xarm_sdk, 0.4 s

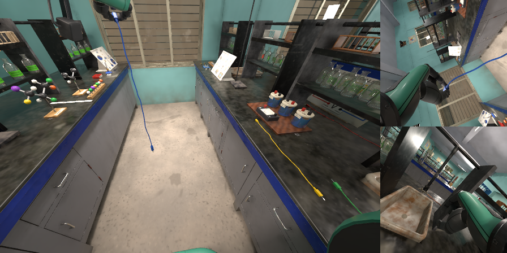R 42 -735 288, 0 -53 -85, -1 -85 53, 16, tips 15 25 125, 15 68 126, 7 44 74, -10 41 66, -22 40 59. L 587 128 571, 88 32 -34, -34 94 0, 1, tips 15 -35 124, 16 -58 125, 7 -45 64, -10 -42 57, -22 -42 52. Base. Head -8 38. Camera 97 -12 559, 77 -11 -63, -14 -99 0
right.set_servo_cartesian([42.3, -735.3, 287.9, 148.3, -0.2, -0.2])
right.set_gripper_position(143)
right.move_thumb(15.1, 24.9, 124.5)
right.move_index(15.1, 68.5, 125.7)
right.move_middle(6.7, 43.6, 74.1)
right.move_ring(-10.3, 40.6, 65.8)
right.move_little(-21.8, 39.6, 59.4)
left.set_servo_cartesian([586.7, 128.1, 571.4, 180.0, 69.9, -160.2])
left.set_gripper_position(12)
left.move_thumb(15.3, -34.9, 124.0)
left.move_index(15.9, -57.6, 125.4)
left.move_middle(6.8, -45.1, 63.9)
left.move_ring(-10.0, -42.2, 57.3)
left.move_little(-21.8, -41.6, 51.8)
base.move(0.0, 0.0, 0.0)
head.move(-8.0, 37.9)

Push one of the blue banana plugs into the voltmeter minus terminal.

right.set_servo_cartesian([41.7, -735.3, 287.9, 148.3, -0.2, -0.2])
right.set_gripper_position(148)
right.move_thumb(15.3, 24.7, 124.6)
right.move_index(14.9, 68.4, 125.7)
right.move_middle(6.6, 43.7, 74.3)
right.move_ring(-10.3, 40.5, 65.9)
right.move_little(-21.4, 39.6, 58.8)
left.set_servo_cartesian([585.9, 128.0, 571.7, 180.0, 69.9, -160.2])
left.set_gripper_position(0)
left.move_thumb(16.1, -42.2, 122.0)
left.move_index(17.0, -50.8, 123.2)
left.move_middle(6.6, -45.1, 63.3)
left.move_ring(-10.0, -42.2, 57.2)
left.move_little(-21.3, -41.3, 51.3)
base.move(56.4, 15.2, 0.0)
